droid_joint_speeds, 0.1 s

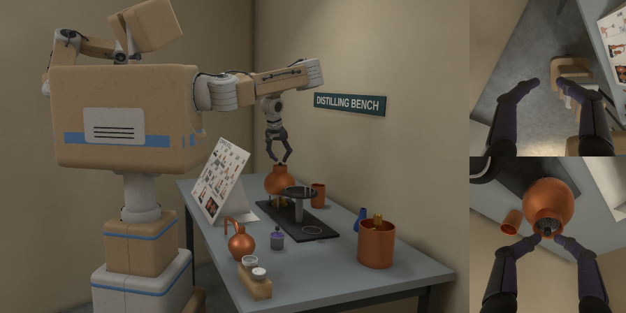R joints 111 56 -116 111 -71 -12 71, 440 -394 212, 33 -10 -94, 30 95 0, 20, tips 0 -19 146, 0 18 147. L joints 137 29 -126 97 -75 37 -119, 406 278 352, 0 0 -100, 0 -100 0, 26, tips 0 22 146, 0 -21 147. Torso joints 497. Base. Camera -1004 -580 525, 95 25 -21, 25 -97 -1

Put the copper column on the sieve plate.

[0.10, 0.17, 0.02, -0.25, -0.03, 0.15, -0.40, 0.46, 0.000, -0.098, 0.001, 0.000, 0.100, 0.000, 0.00, 0.00, 0.00, 0.00, 0.00, 0.00, 0.00, 0.79, 0.000, 0.000, 0.000, 0.000, 0.000, 0.000, 0.000, 0.000, 0.000, 0.00]
